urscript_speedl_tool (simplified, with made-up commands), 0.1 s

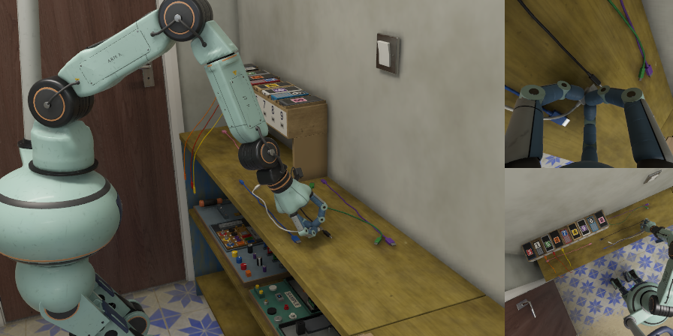R 125 675 1262, 53 84 9, 57 -27 -78, 7, tips 0 -16 133, 2 1 130, -12 9 133. Base. Camera 1460, -2 37 93, 100 5 0

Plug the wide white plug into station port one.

speedl(in_tool([0.034, 0.014, 0.032, 0.15, 0.08, -0.27]), a=5)
rq_move(250)
set_thumb([0.000, 0.000, 0.000])
set_index([0.000, 0.000, 0.000])
set_middle([0.000, 0.000, 0.000])
set_base([0.000, 0.000, 0.00])
